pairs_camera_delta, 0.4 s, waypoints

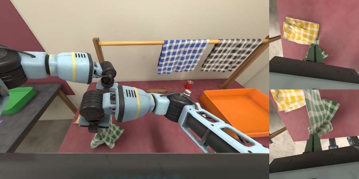R -179 192 434, -21 70 69, 98 14 16, 2. L -173 54 578, -20 70 69, 98 14 15, 2. Base. Head 0 45. Camera 1431, 0 -71 -70

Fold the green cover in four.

R: position x=+14 y=-8 z=+3 rotation rx=+0.0 ry=+0.5 rz=-0.5 grip=+2 | L: position x=+14 y=-7 z=+2 rotation rx=+0.0 ry=+0.5 rz=-0.5 grip=-1
